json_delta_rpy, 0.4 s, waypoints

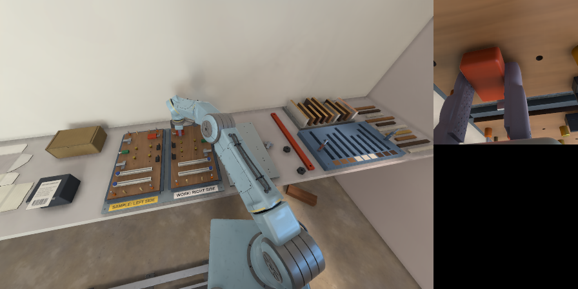R 632 417 29, -2 8 -100, -98 -21 0, 28. Base. Head 2 49. Camera 15 185 656, 65 2 -76, 3 -100 0

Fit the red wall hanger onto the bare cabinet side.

{"arm": {"position": {"x": -2.2, "y": -0.4, "z": -21.5}, "rotation": {"roll": -0.8, "pitch": 1.5, "yaw": -0.1}, "grip": 0.00}, "head": {"pan": -0.1, "tilt": 0.0}}
